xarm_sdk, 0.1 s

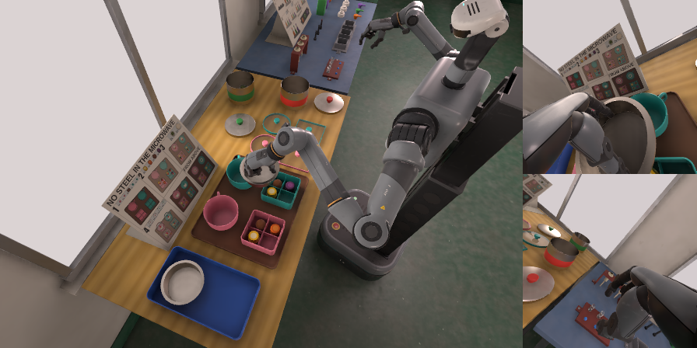R 468 -419 236, 24 8 -97, 91 34 25, 26, tips 17 17 123, 26 76 125, 6 43 74, -13 41 66. L 440 465 178, 1 -1 -100, -75 -67 0, 61, tips 15 11 122, 27 -89 128, 6 -44 75, -13 -41 66. Base. Camera 60 906 1026, 35 -43 -83, -78 -62 -1
right.set_servo_cartesian([468.0, -418.8, 236.2, 165.6, 0.5, 110.7])
right.set_gripper_position(229)
right.move_thumb(16.9, 17.3, 123.2)
right.move_index(26.2, 76.1, 125.0)
right.move_middle(5.6, 43.3, 74.4)
right.move_ring(-13.1, 40.6, 66.5)
left.set_servo_cartesian([439.7, 464.5, 177.7, -179.9, -1.0, -48.2])
left.set_gripper_position(536)
left.move_thumb(14.8, 10.8, 122.3)
left.move_index(27.3, -88.8, 127.8)
left.move_middle(5.6, -43.8, 75.0)
left.move_ring(-13.1, -40.6, 66.4)
base.move(0.0, 0.0, 0.0)

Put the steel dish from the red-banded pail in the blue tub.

right.set_servo_cartesian([467.9, -418.9, 236.5, 165.6, 0.5, 110.7])
right.set_gripper_position(231)
right.move_thumb(17.0, 17.1, 123.2)
right.move_index(26.1, 76.2, 125.0)
right.move_middle(5.6, 43.4, 74.2)
right.move_ring(-13.2, 40.6, 66.6)
left.set_servo_cartesian([415.6, 520.7, 176.3, -179.8, -0.4, -40.7])
left.set_gripper_position(778)
left.move_thumb(13.6, 29.7, 113.6)
left.move_index(28.6, -106.0, 123.8)
left.move_middle(5.6, -43.8, 75.1)
left.move_ring(-13.2, -40.6, 66.5)
